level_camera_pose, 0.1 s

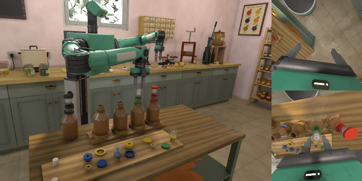R 33 300 1034, 0 100 0, 85 0 53, 40. L 206 198 1582, 0 100 0, 41 0 91, 110. Base. Camera 578, 1 30 95, 100 -4 0
R508575508500600500585500553040 L552549646500600500541500591110 B500500500

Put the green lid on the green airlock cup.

R508572508
